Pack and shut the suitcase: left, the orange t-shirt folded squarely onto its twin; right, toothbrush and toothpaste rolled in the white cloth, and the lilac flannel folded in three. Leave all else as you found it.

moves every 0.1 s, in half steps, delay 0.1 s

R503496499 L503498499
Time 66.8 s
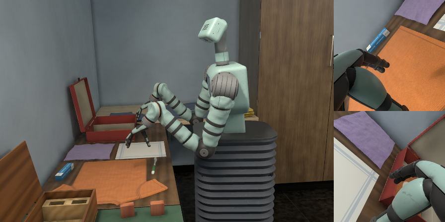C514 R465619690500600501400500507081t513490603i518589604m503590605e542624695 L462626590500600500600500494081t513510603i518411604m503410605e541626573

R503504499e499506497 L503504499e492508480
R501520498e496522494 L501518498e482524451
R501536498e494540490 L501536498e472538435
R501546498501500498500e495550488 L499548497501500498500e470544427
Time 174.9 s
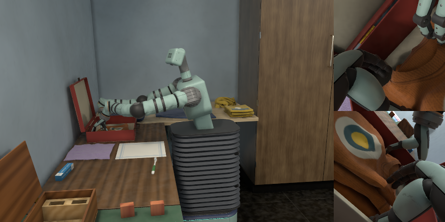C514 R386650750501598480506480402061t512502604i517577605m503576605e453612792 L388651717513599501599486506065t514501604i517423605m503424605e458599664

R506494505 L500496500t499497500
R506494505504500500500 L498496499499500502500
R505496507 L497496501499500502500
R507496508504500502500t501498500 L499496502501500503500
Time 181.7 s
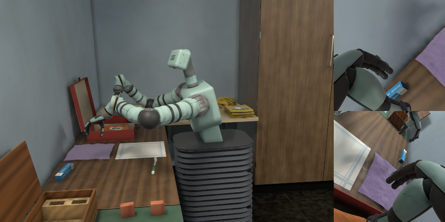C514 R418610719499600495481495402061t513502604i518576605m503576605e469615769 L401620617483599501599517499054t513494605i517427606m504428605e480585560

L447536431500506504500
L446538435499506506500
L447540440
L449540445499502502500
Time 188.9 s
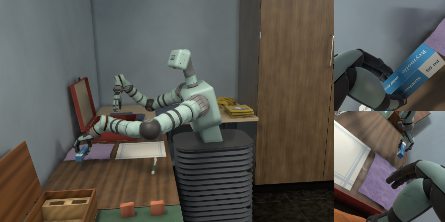C514 R418610719499600495481495402061t513502604i518576605m503576605e469615769 L390639609478598501598522498026t513482605i518443605m504443605e480598561

L571488576501496498500
L569494573501496498500
L563500570501496498500
L559506565501496498500e479514528
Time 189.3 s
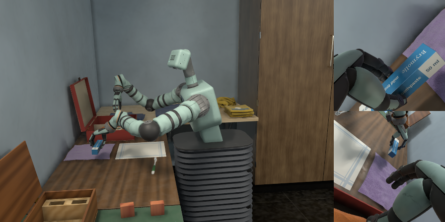C514 R418610719499600495481495402061t513502604i518576605m503576605e469615769 L407638628478598500598522502026t513482605i518443605m504443605e478600563

L557512560e480516530
L554518556498498499500e481524533
L550522552500496500500e482528536
L545524548
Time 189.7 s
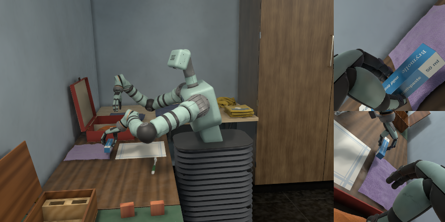C514 R418610719499600495481495402061t513502604i518576605m503576605e469615769 L419642640478598499597522505026t513482605i518443605m504443605e475605570

L541524543501498498500
L535522538
L531520531t501492499
L525516526500498500500
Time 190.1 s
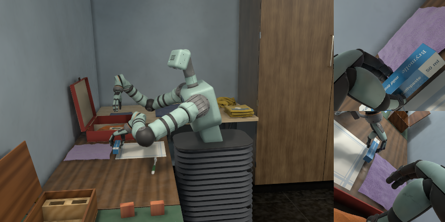C514 R418610719499600495481495402061t513502604i518576605m503576605e469615769 L426647648479598499598521506026t513482605i518443605m504443605e473610575

L519512521
L512506511
hold
hold
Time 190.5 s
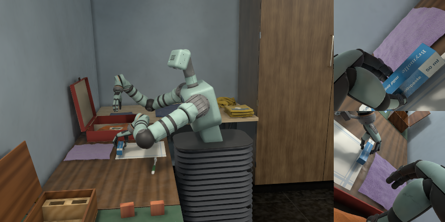C514 R418610719499600495481495402061t513502604i518576605m503576605e469615769 L429650652479598499597521507026t513482605i518443605m504443605e472614579

L503496499
hold
hold
hold
L502496496
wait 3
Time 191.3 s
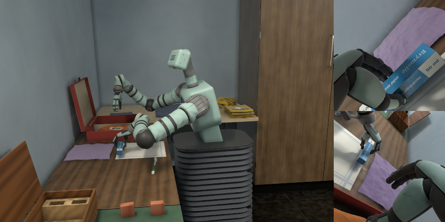C514 R418610719499600495481495402061t513502604i518576605m503576605e469615769 L429650651479598499597521507026t513482605i518443605m504443605e473614579

R503490499e504478513 L502490501e507510504
R505472498e517434542 L502474501499500502500e529530513
R507454499499500502500e527400549 L504454500e549538522
R506444501e527392536 L507446499e560538532
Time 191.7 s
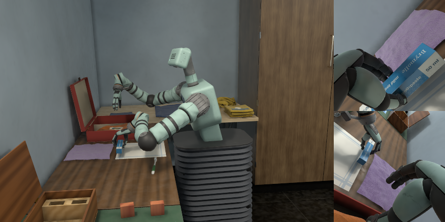C514 R418604719499600496481495402061t513502604i518576605m503576605e473601776 L429644652478598499597522506026t513482605i518443605m504443605e478620581

R504446500e521402522 L505448498e563536543
R500456500e515418510 L501456498e563534552
R496468498e513434502 L498470499e565528557
R496486498e512452499 L500486500500500500500e568528561
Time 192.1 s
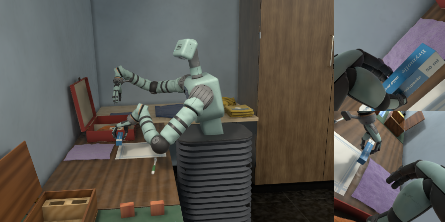C514 R419594719498600495481495402061t513502604i518576605m503576605e477582780 L429635651479598499597521506026t514482605i518443605m504443605e493627593

R498498499500502500500e505478498 L503498499e549528549
R503500499 L503502499e520518523
hold
R501494498500500500500
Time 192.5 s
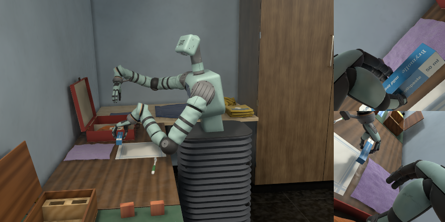C514 R418595719499600495480495402061t513502604i518576605m503576605e478579780 L429635651479598499598521506026t514482605i518443605m504443605e500631599

hold
B496500500
B483500500
B469500500
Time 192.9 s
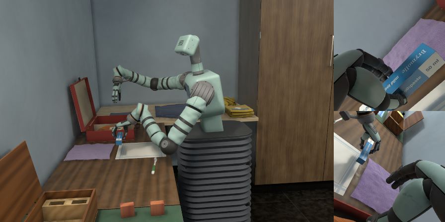C514 R419595719499600495480495402061t513502604i518576605m503576605e479579780 L429635651479598499598521506026t514482605i518443605m504443605e500631599

B462500500
B465500500
B477500500
hold
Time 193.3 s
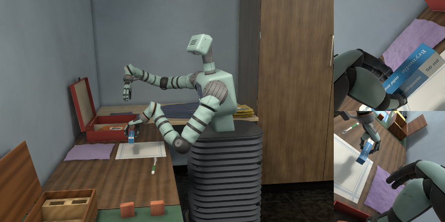C514 R438593721498600495481495402061t513502604i518576605m503576605e495579781 L449633653477597499597523506026t514482605i518443605m504443605e517631600

hold
hold
hold
hold
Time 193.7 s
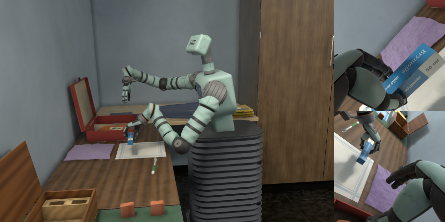C514 R433596720500600495480495402061t513502604i518576605m503576605e495579781 L444636652479598499598521506026t514482605i518443605m504443605e516631600

hold
hold
hold
hold
